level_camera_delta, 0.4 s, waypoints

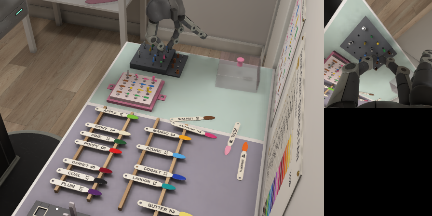R 31 670 1019, 7 100 4, 88 -8 47, 3, tips 0 -14 176, 30 120 161, 0 12 179, -30 120 161. Base. Camera 739, 2 68 73, 100 -3 0

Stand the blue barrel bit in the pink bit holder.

R483466447500500500497t500502499i500499500m500495498r500499500
